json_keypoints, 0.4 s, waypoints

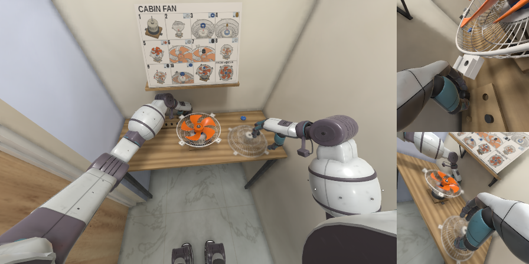R 470 -342 227, 14 0 -99, 86 50 12, 60, tips 21 18 153, 34 98 154, 9 99 155. L 858 30 47, 32 7 -95, -34 94 -4, 23, tips 22 -35 153, 33 -77 154, 9 -78 155. Base. Head -5 51. Camera 141 -7 732, 62 -6 -78, -9 -100 0
{"right": {"points": [453.4, -341.8, 345.5, 435.1, -362.0, 221.9, 504.3, -322.0, 231.3], "thumb": [21.2, 17.5, 153.5], "index": [34.1, 97.8, 154.4], "middle": [8.6, 98.8, 154.7]}, "left": {"points": [820.3, 21.0, 160.8, 851.0, 49.7, 46.4, 865.7, 9.6, 48.3], "thumb": [21.5, -34.7, 153.1], "index": [33.5, -77.2, 154.5], "middle": [9.1, -78.3, 154.5]}, "base": [0.0, 0.0, 0.000], "head": [-0.090, 0.894]}

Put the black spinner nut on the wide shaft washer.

{"right": {"points": [453.3, -341.7, 345.3, 435.0, -362.0, 221.7, 504.2, -322.0, 231.1], "thumb": [21.3, 16.9, 153.5], "index": [34.1, 98.0, 154.4], "middle": [8.6, 98.9, 154.7]}, "left": {"points": [819.7, 20.5, 175.5, 852.8, 42.1, 61.4, 862.3, 16.2, 62.6], "thumb": [21.6, -43.3, 150.9], "index": [32.5, -72.4, 153.5], "middle": [9.1, -72.5, 152.4]}, "base": [-0.1, -0.1, 0.000], "head": [-0.089, 0.894]}
